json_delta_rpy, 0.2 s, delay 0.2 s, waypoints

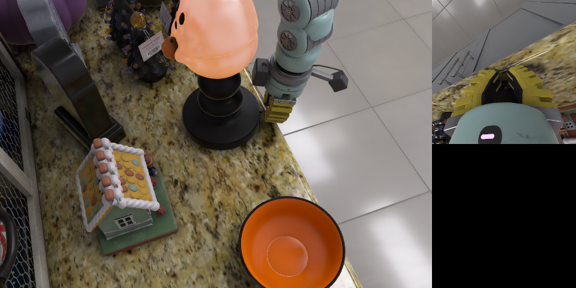R 202 113 23, 7 -15 -99, 91 40 0, 12. Camera 655 244 637, -46 -27 -84, -44 90 -4

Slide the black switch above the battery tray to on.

{"arm": {"position": {"x": -15.3, "y": 38.2, "z": 39.7}, "rotation": {"roll": 0.3, "pitch": 0.2, "yaw": -0.1}, "grip": 0.58}}
